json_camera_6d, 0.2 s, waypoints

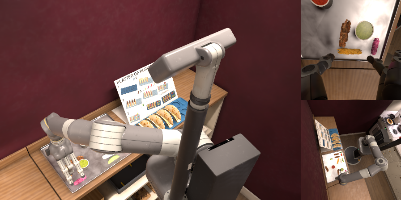R -424 313 1317, -5 75 66, 67 51 -54, 99, tips 0 -62 176, 30 123 159, 0 60 178, -30 125 157. Base. Camera 2083, 5 -74 -67
{"arm": {"position": [-0.424, 0.313, 1.317], "rotation": [0.741, -0.416, 0.527, 0.670, 0.514, -0.536], "gripper": 0.099, "thumb": [0.000, -0.062, 0.176], "index": [0.030, 0.123, 0.159], "middle": [0.000, 0.060, 0.178], "ring": [-0.030, 0.125, 0.157]}, "base": [0.000, 0.000, 0.000]}

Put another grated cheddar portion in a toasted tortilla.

{"arm": {"position": [-0.428, 0.331, 1.335], "rotation": [0.741, -0.417, 0.527, 0.670, 0.515, -0.534], "gripper": 0.099, "thumb": [0.000, -0.063, 0.176], "index": [0.030, 0.124, 0.157], "middle": [0.000, 0.061, 0.178], "ring": [-0.030, 0.125, 0.157]}, "base": [0.000, 0.000, 0.000]}
